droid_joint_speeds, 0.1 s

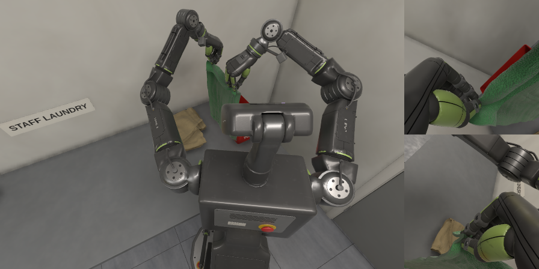R joints 114 14 -75 74 133 -86 -49, 407 55 491, 12 7 -99, -48 88 1, 0, tips 15 40 125, 22 52 126, 3 50 126, -13 47 122, -27 48 109. L joints 104 27 -57 61 92 -94 -28, 582 157 493, 13 7 -99, -45 90 1, 0, tips 18 -46 122, 17 -60 127, 3 -51 124, -13 -48 122, -27 -50 109. Torso joints 464. Base. Camera -238 89 973, 63 11 -77, 12 -99 -4

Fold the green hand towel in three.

[-0.01, 0.00, 0.00, -0.03, 0.00, -0.01, -0.03, 1.00, 0.000, 0.000, 0.000, 0.000, 0.000, 0.000, 0.000, 0.000, 0.000, 0.000, 0.000, 0.000, 0.000, 0.000, 0.000, 0.00, -0.03, -0.01, -0.05, -0.01, 0.01, -0.03, 1.00, 0.000, 0.000, 0.000, 0.000, 0.000, 0.000, 0.000, 0.000, 0.000, 0.000, 0.000, 0.000, 0.000, 0.000, 0.000, 0.000, -0.272, 0.119, 0.25]
